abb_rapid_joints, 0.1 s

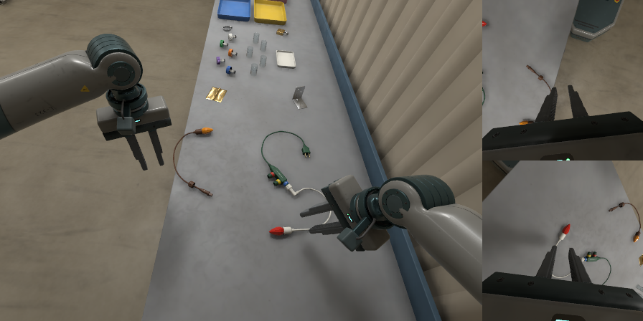R joints -24 120 15 102 125 -55 70, 578 -471 92, 26 24 -94, 78 52 35, 31. L joints 102 -2 -87 52 -78 99 -99, 693 -80 123, -5 -4 -100, -43 90 -2, 28. Torso joints 565. Camera 342 -268 626, 60 -5 -80, 3 -100 8
T_ROB_R: MoveAbsJ [-23.9,119.5,15.1,102.2,124.8,-55.4,70.3], vmax, fine, tool0;
T_ROB_R: g_MoveTo 30.8;
T_ROB_L: MoveAbsJ [102.4,-2.5,-86.8,52.2,-78.5,99.0,-98.6], vmax, fine, tool0;
T_ROB_L: g_MoveTo 28.3;
Set_torso [564.8];

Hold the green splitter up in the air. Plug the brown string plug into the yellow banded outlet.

T_ROB_R: MoveAbsJ [-26.8,120.6,14.6,101.1,127.4,-45.6,85.7], vmax, fine, tool0;
T_ROB_L: MoveAbsJ [101.3,-5.6,-87.1,49.2,-78.3,97.2,-89.1], vmax, fine, tool0;
